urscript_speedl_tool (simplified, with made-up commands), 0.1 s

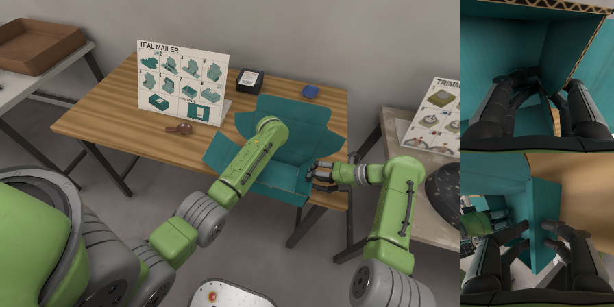R 279 646 379, -60 72 36, 68 69 -25, 16, tips 18 -18 144, 18 14 143, -18 19 145, -18 -16 144. L 63 704 461, -22 96 15, -91 -26 32, 0, tips 18 9 147, 18 -4 144, -18 -3 144, -18 10 147. Base. Camera 1500, 0 80 60, 100 0 0

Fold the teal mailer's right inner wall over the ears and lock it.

right: speedl(in_tool([0.000, -0.024, 0.007, -0.69, -0.02, -0.06]), a=5)
right: rq_move(213)
right: set_thumb([0.000, -0.026, 0.007])
right: set_index([0.000, 0.021, 0.005])
right: set_middle([0.000, 0.028, 0.004])
right: set_ring([0.000, -0.031, 0.004])
left: speedl(in_tool([0.000, 0.000, 0.000, 0.00, 0.00, 0.00]), a=5)
left: rq_move(255)
left: set_thumb([0.000, 0.000, 0.000])
left: set_index([0.000, 0.000, 0.000])
left: set_middle([0.000, 0.000, 0.000])
left: set_ring([0.000, 0.000, 0.000])
set_base([0.000, 0.000, 0.00])
